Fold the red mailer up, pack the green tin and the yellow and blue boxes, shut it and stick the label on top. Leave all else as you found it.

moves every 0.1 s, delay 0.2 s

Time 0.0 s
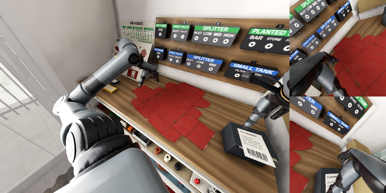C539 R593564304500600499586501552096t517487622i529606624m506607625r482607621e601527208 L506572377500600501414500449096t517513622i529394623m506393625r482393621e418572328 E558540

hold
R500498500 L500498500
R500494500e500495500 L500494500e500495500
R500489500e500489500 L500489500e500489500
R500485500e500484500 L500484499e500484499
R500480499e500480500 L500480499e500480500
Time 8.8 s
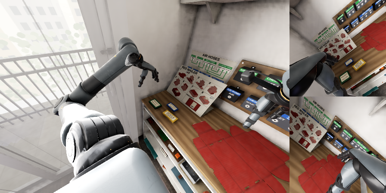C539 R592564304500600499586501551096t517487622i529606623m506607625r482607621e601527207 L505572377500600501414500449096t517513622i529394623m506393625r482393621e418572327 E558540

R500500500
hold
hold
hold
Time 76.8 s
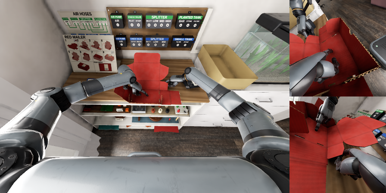C554 R554652387491599505415489552000t535577595i530610620m506540565r487538559e596583291 L479648366468595495407467486000t534418588i534355594m506460564r487462559e411575306 E500555

Li499506507
R500502501 Li499507509
Li499510511
Li499511512
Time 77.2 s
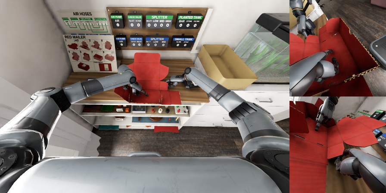C554 R554652387491599505415489552000t535577595i530610620m506540565r487538559e596583291 L478648366468595495407467486000t534418588i534354593m506460564r487462559e411575306 E500555

Li499508509
Ri500500501
R501500501
R504493497
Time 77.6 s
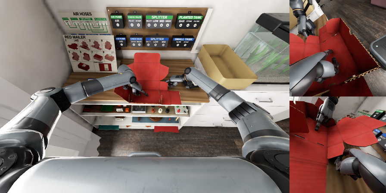C554 R554652387491599505415489552000t535577595i530610620m506540565r487538559e596583291 L479648366468595495406468486000t534418588i534355594m506460564r487462559e411575306 E500555

R507486491i500501499 L497509498
R507486485500501500500i500501500 Li499508509
R505489481i500501499 Li499509510
R500492477500501500500i500501499
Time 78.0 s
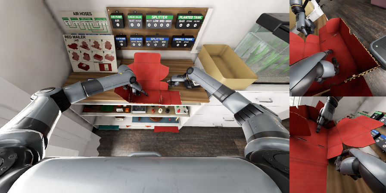C554 R556647383491599506415490552000t535577595i530611621m506540565r487538559e601581287 L479648365468595495406468486000t534418588i534355594m506460564r487462559e411575306 E500555

R495494476499502500500i500499500 Li499509510
R490495477499502500500 Li499510510
R485496479500503500500i500498500 Li499510511
R479496482500507500500i500499500 Li499511511
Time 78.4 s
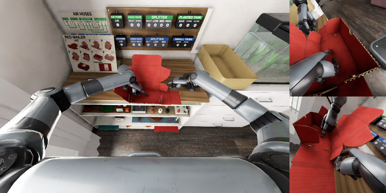C554 R554644372492600506417490555000t535577595i530611621m506540565r487538559e609579278 L479648366468595495406468486000t534418588i534355594m506460564r487462559e410575306 E500555

R474496485499510501500 Li499511512
R471497489500511501500
R469501494500512500500i500502499 Li499511511
R470505500500512500500 Li499510510
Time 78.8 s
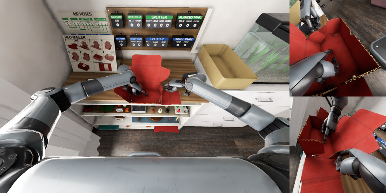C554 R544642365492599507425490566000t535577595i529608621m506540565r487538559e611580273 L479648366468595495406468486000t534418588i533356595m506460564r487462559e410575306 E500555

R472508505500512501500 Li499509509
R475512509500512500500 Li499510510
R480514511500511500500 Li499511511
R488509508500507500500
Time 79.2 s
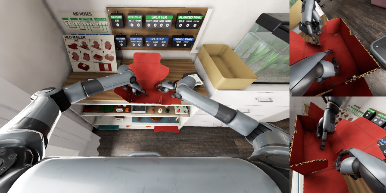C554 R532644367493599508439490579000t535577595i529609621m506540565r487538559e603591273 L479648366468595495406468486000t534418588i533356595m506460564r487462559e411575306 E500555

R496504504
Ri500501500
hold
Ri500501500
